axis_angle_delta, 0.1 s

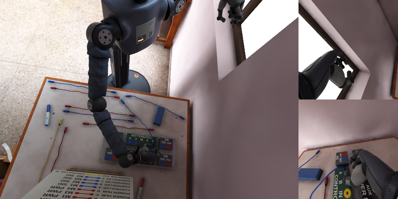R 603 -273 96, -28 60 -75, 93 37 -5, 12, tips 18 28 107, 17 66 107, 6 43 70, -10 41 60, -22 40 55. L 387 212 587, 50 0 -87, -87 0 -50, 12, tips 17 -28 106, 17 -66 108, 6 -43 74, -10 -40 66, -21 -39 60. Base. Camera 553 -450 1044, -19 34 -92, 62 77 16

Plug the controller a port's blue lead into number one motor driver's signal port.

right position: -1.2 0.0 3.2; rotation: -0.67 0.28 -0.69 11.1; gripper: 1.2; thumb: 0.0 0.0 0.0; index: 0.0 0.0 0.0; middle: 0.0 0.1 0.4; ring: 0.0 0.0 0.3; little: 0.1 0.0 0.2
left position: -0.1 0.0 0.0; rotation: 0.09 -1.00 -0.01 0.1; gripper: 1.2; thumb: 0.0 0.0 0.0; index: 0.0 0.0 0.0; middle: 0.0 0.0 0.0; ring: 0.0 0.0 0.0; little: 0.0 0.0 0.1
base: 0.0 0.0 0.0
